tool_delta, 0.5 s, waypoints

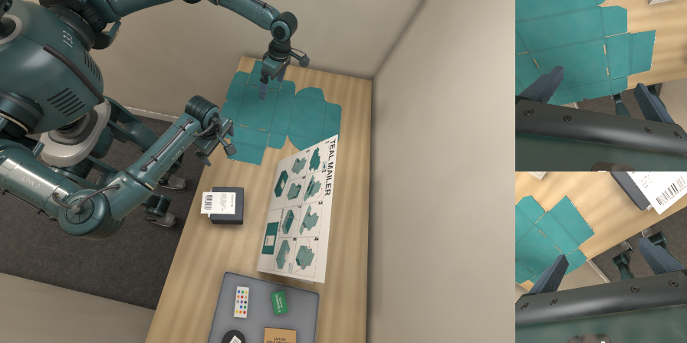R -92 659 368, 8 99 12, -56 14 -81, 110. L 78 654 615, -8 99 -11, -56 -13 -82, 110. Base. Camera 1655, 4 92 40, 100 -4 0

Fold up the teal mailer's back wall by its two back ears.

R500500500 L500500500 B532494535
